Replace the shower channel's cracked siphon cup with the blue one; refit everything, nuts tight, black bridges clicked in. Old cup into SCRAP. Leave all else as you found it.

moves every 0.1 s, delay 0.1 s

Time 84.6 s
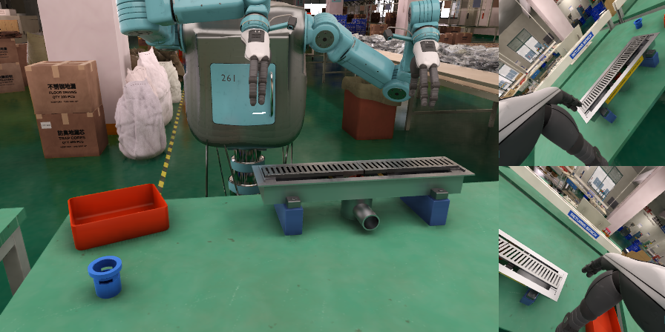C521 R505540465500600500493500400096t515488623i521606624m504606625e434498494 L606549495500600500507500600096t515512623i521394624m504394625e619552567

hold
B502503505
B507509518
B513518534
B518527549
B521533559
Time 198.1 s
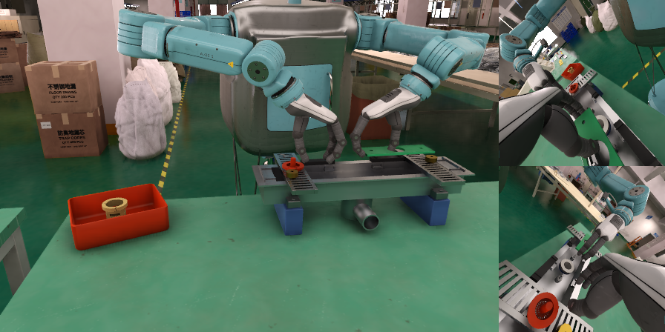C521 R532568439504600500600496509031t515525624i521569625m504572625e442509462 L565569451498600499599502512052t515487624i521421625m504420625e634521507

R478503491i500502500 L462512496499500500500e475505486
R490503495 L479520498e485510493
L492525499e494513499
L499525500e498513501
L500520500
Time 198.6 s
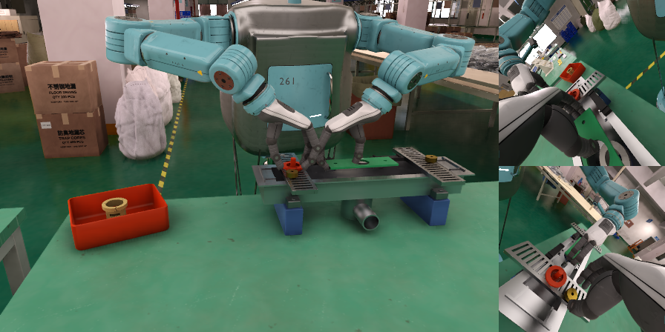C521 R521569434506600501599494511033t515523624i521571625m504571625e435512465 L548577449498600499599502512052t515487624i521421625m504420625e623525501

R500500501 L500512500
hold
hold
hold
L501500500
L500501500502500501500
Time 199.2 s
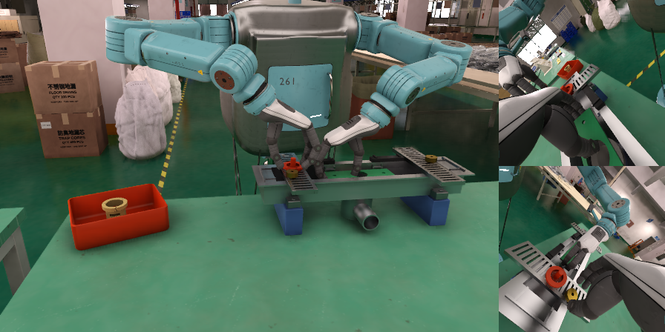C521 R521569434505600500599495511033t515523624i521571625m504571625e435511466 L548582449498600498599502512052t515487624i521421625m504420625e623528501

L500503500
L500504499501500500500
L500503500
L500503501
L500505501
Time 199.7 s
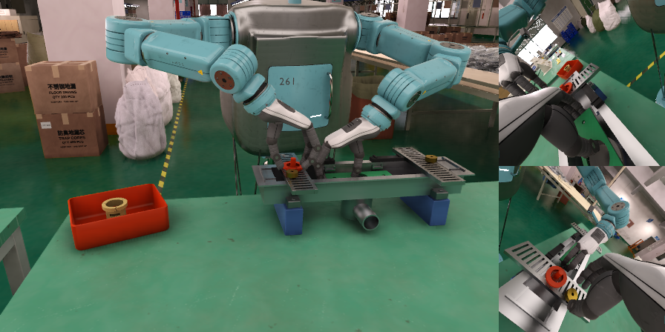C521 R521569434505600500599495511033t515523624i521571625m504571625e435511465 L549584449497600500599503512052t515487624i521421625m504420625e622529501

L500507500
L500505500
hold
hold
hold
R500505500 L500503500t500489499i500506499m501504499
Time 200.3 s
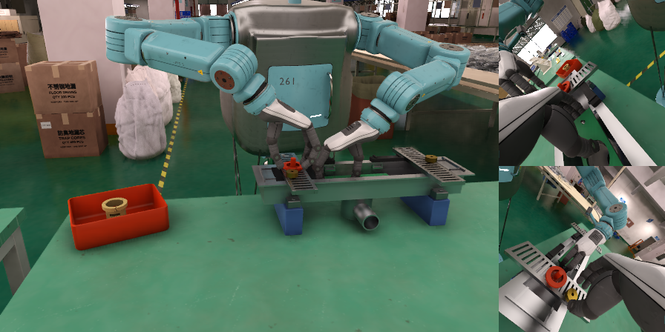C521 R521569434505600500599495511033t515523624i521571625m504571625e435511465 L549585449498600500599502512052t514487624i521421625m504420625e622530501

R501510500 Lt499500500i500501500m500501500
R501512500 Lt500501500i500499500m500499500
R501511500 Lt500501500i500498500m500498500
R500507501 L501503500t500502500i500498500m500498500
Lt500503500i500497500m500497500
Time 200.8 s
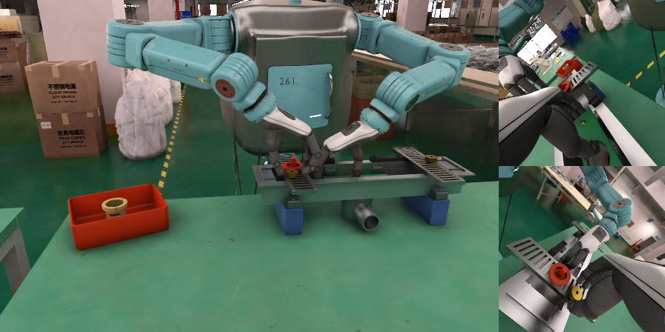C521 R521574435505600500599495511033t515523624i521571625m504571625e436513465 L548585449498600500599502512056t514489624i521419625m504419625e621530501

Lt500506500i500495500m500495500
Rt500502500i500499500m500498500 Lt501506500i500496500m500497500
Rt500504500i500496500m500496500 Li500498500
Rm500496500 Lt501505500
Rt500503500i500496500m500495500
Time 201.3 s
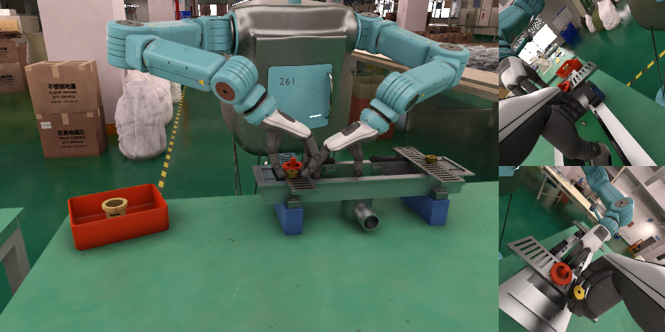C521 R521574435505600500599495511030t515525624i521570625m504569625e436514465 L548586449498600500599502512063t514492624i521414625m504414625e621530501

Rt500503500i500496500m500496500 Lt501504500
Rm500495500
Rt500503500i500496500m500495500 Lt502504500
Rt500498500i500496500m499500500
Ri500498500m500501500
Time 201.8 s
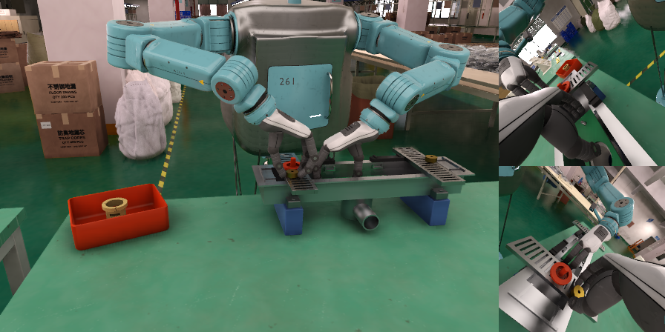C521 R521574435505600500599495511020t516528624i521564625m504563625e436514465 L548586449498600500599502512063t515492624i521414625m504414625e621530501

Rt500505499m500498499
Rt501511498i500497499m500496499
Rt500508499i500499499m500497499
Ri500497499 Lt502505501
Rt500507498i499496499m501497499
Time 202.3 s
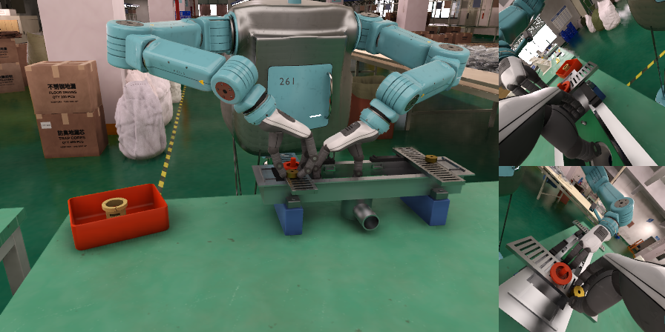C521 R521574435505600500599495511019t516529624i521563625m504562625e436514465 L548586449498600500599502512064t515492624i521414625m504414625e621530501

Rt500508498i499495499 L501501500
Rt500509498i500494499m500496499 L502494500
L501485500t500506499i500503500m500503500
L500473500i500508500m500508500
L502467501i500512500m500512500e505482499
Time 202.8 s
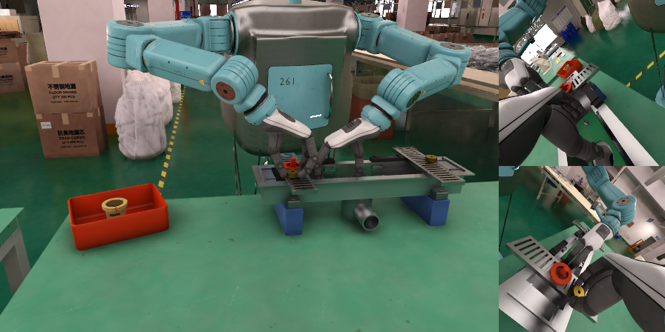C521 R521574435505600500599495511018t515529624i521563625m504562625e436514465 L549583449498600500599502512068t516498625i521414625m504415625e622528501

L512470501i500512500m500511500e511483503
R500499500 L524478503500500501500t499493500i500501500m500499500e519488509
R501494500 L538488504t499496500i500502500m500501500e526494515
R503489501 L547494505t500492500i500502500m500503500
R513490507 L551498505t500490500i500504500
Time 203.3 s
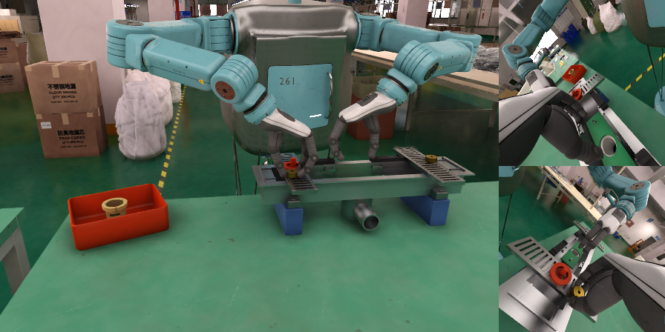C521 R521573435505600500599495511018t515529624i522563626m504562625e436513465 L558570450497600500599503512057t515496624i521425626m504424625e630522504

R524494513 L551500506500500501500t500487500
R536497520 L551501505t500487500
R544499524e527492487 L551501505t500497500i500503499m500502500e521499521
R544502524500499499500e530492487 L550500505500500500500t500494500i500506499m500503500e519497520
R537506521 L547500505t500497500i500499500m500500501e516498518
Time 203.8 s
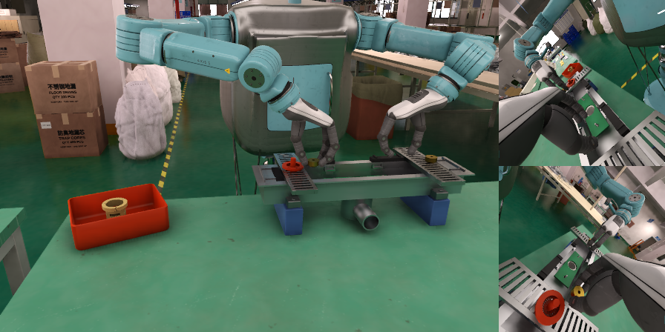C521 R535570443505600500599495511018t515529624i522563626m504562626e443510461 L584569454495600499599505512037t515481624i521430625m504429625e643523516

R524512514t502509497i499495498m501495498 L536500504t500496499i500499500m500499500e511499513
R511517506 L524500503t500498500i500496501m500498500
R502519501 L512500501500500500500
R500518500 Li500499500
R500512500
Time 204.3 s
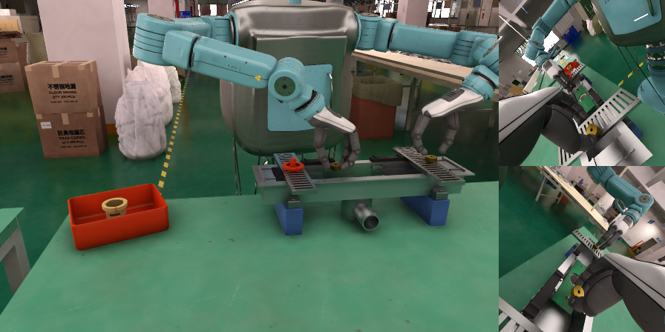C521 R546577449506600501599494512018t516529624i521563625m504562625e452512458 L601569456495600499599505512034t515478624i521429626m504429625e649522523

R500504500t500509499m500497499
hold
hold
hold
R500501501
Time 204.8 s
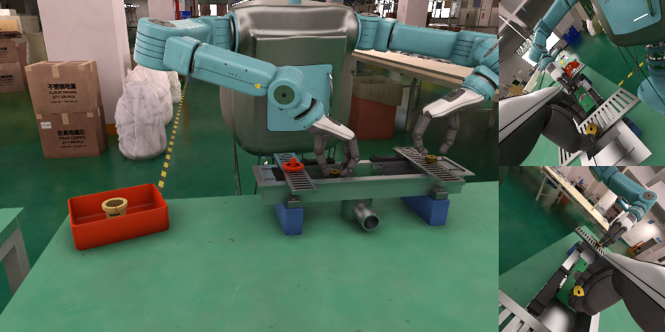C521 R546580449506600500599494512018t516529625i521563625m504562625e453513458 L601569456495600499599505512034t515477624i521429625m504429625e649522523

R500503502
R500504501
R500503499
R501502499
hold
